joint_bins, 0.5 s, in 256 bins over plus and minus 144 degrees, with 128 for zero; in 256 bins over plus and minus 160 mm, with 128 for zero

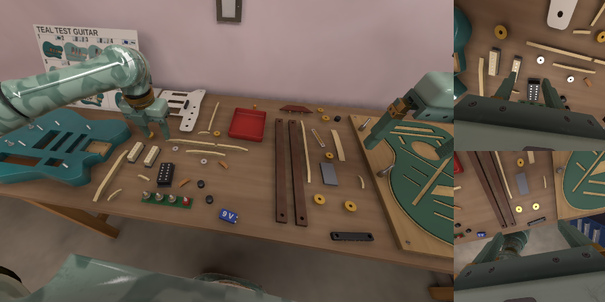R joints 115 61 -88 120 -117 126 -163, 393 -265 1120, 0 0 -100, 0 -100 0, 110. L joints 81 55 -75 105 118 -114 87, 475 289 964, 1 1 -100, 2 -100 -1, 53. Torso joints 331. Base. Head 10 52. Camera 143 13 1360, 61 11 -79, 17 -98 0

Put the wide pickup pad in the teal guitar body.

128 128 128 128 128 128 128 255 132 111 123 123 128 127 141 123 128 128 128 128 128 128
